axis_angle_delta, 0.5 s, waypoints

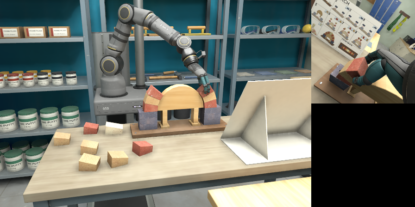R 390 378 174, 2 27 -96, 100 0 2, 48, tips 12 8 104, 17 69 105, 3 69 105. Base. Camera 1329 -2 423, -94 17 -30, 18 98 -1

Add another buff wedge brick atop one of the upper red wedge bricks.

position: 0.3 -0.4 4.9; gripper: 7.2; thumb: 0.1 -1.1 0.0; index: 0.1 1.2 0.0; middle: 0.0 1.2 0.0
base: 0.0 0.0 0.0
